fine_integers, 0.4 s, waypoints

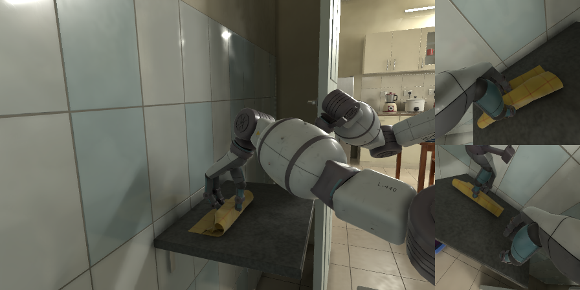R 715 -5 92, 1 0 -100, 100 9 1, 41, tips 21 27 154, 33 89 155, 9 88 154. L 883 200 45, -11 0 -99, -99 -3 11, 31, tips 21 -27 154, 34 -78 155, 9 -78 154. Base. Camera 569 885 356, 44 -88 -17, -90 -44 -4
71503,-464,9214,21121,23113,68,4067,2131,2736,15350,3341,8852,15478,903,8833,15437,88298,19981,4484,21958,-21345,-1191,3111,2147,-2680,15404,3403,-7842,15536,860,-7820,15445,0,0,0

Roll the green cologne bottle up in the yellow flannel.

71511,-469,9201,21124,23121,71,4095,2105,2760,15367,3338,8854,15476,856,8876,15447,87786,19920,4210,20080,-19516,-4346,1654,2289,-5058,14820,3232,-6750,15223,834,-6962,15135,-17,-6,-5
